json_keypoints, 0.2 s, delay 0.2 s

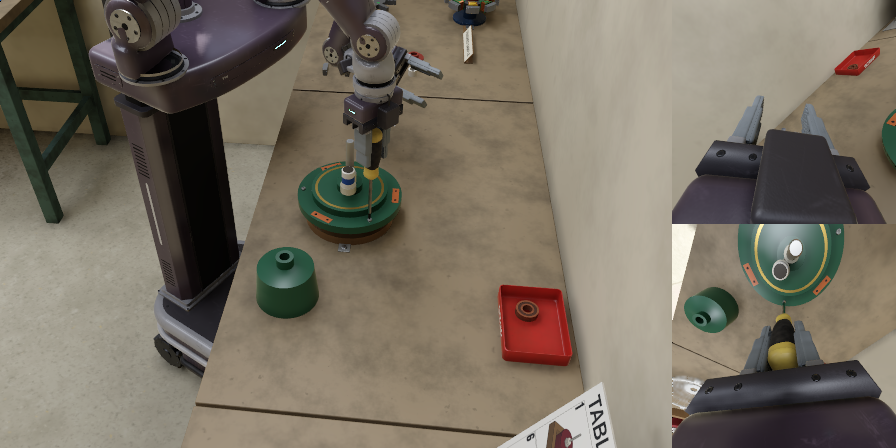R 487 -88 221, 1 -1 -100, 21 98 0, 30. L 450 173 214, 100 -4 -7, -7 -76 -65, 56. Base. Camera 1014 -917 944, -44 60 -67, 81 59 -1
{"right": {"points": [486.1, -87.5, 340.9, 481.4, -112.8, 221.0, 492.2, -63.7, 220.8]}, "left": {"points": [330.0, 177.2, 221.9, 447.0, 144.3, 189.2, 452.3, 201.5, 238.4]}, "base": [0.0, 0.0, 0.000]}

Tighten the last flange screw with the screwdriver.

{"right": {"points": [485.7, -88.7, 340.9, 499.8, -103.6, 221.0, 472.8, -73.3, 220.9]}, "left": {"points": [330.0, 177.2, 221.8, 446.9, 144.3, 189.1, 452.3, 201.6, 238.2]}, "base": [-0.1, 0.0, 0.000]}
